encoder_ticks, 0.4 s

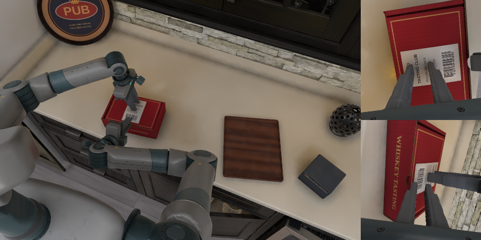R joints 47 4 -95 106 -11 -102 3, 557 100 109, 85 1 -53, 53 0 85, 15. L joints 61 25 -71 84 66 -86 -36, 657 110 92, 2 -13 -99, -100 -2 -2, 29. Torso joints 937. Base. Camera 14 -276 1151, 50 14 -85, 26 -96 -1
2587,2096,964,3256,1920,887,2080,15,2739,2335,1241,3002,2803,1073,1644,29,937,0,0,2048

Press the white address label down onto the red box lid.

2585,2232,1006,3439,1927,846,2112,52,2734,2351,1242,3047,2801,1067,1670,28,936,0,0,2048
